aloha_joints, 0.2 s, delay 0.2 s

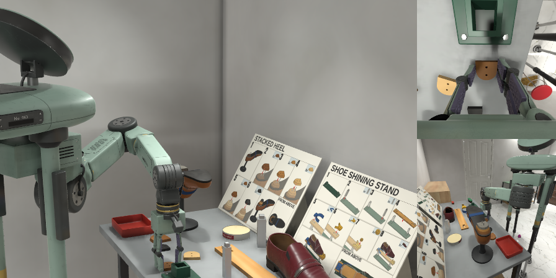R joints -23 105 86 143 78 80 -5, 414 -224 19, 0 0 -100, -91 42 0, 43. Torso joints 605. Camera -824 -1414 731, 75 63 -21, 64 -76 0
[-0.401, 1.829, 1.504, 2.496, 1.361, 1.405, -0.079, 0.36, 0.605]

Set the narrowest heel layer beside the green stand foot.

[-0.401, 1.829, 1.504, 2.496, 1.361, 1.405, -0.079, 0.52, 0.605]
